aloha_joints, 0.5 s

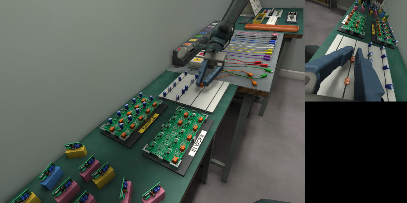R joints 25 76 75 48 76 24, 565 -49 52, -12 84 -52, 99 15 1, 9. Torso joints 316. Base. Camera 285 518 424, 57 -57 -59, -75 -65 -9
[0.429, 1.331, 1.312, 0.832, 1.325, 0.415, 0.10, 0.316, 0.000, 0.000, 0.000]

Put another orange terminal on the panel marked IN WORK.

[0.289, 1.234, 1.550, 0.992, 1.193, 0.338, 0.00, 0.316, 0.000, 0.000, 0.000]
